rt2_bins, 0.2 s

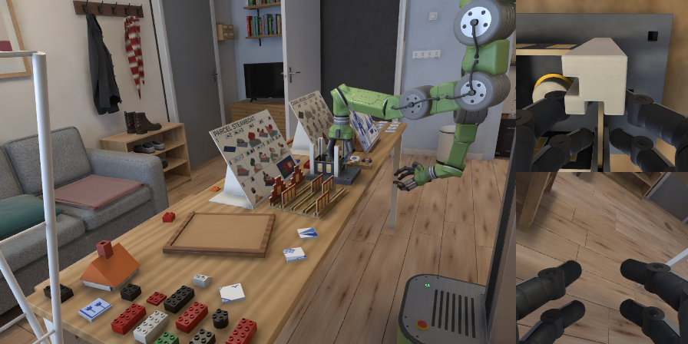R 322 -364 636, 88 -22 -42, 5 -84 55, 29, tips 18 -23 147, 18 22 147, -18 22 147, -18 -22 147. L 502 0 835, 2 -1 -100, -100 2 -2, 13, tips 19 14 147, 18 -14 146, -18 -15 146, -18 14 147. Base. Camera 130 1302 1278, 47 -81 -34, -87 -48 -7

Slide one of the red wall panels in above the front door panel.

0 128 128 128 128 128 128 195 128 128 128 128 128 128 128 128 128 128 128 128 128 127 136 128 128 128 229 128 128 128 128 128 128 128 128 128 128 128 128 128 128 128
